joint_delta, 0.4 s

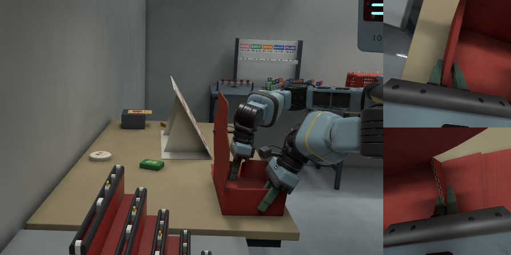R joints 121 31 -94 88 79 -78 54, 607 -159 16, 18 1 -98, 6 -100 0, 2. L joints 133 25 -110 110 63 -71 98, 553 83 31, 47 0 -88, 8 -100 5, 21. Torso joints 311. Base. Camera 744 1088 484, 0 -97 -24, -100 -1 4

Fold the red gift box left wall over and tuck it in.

R484491495475510507479498 L497498493490508495485489 T499 B500500500
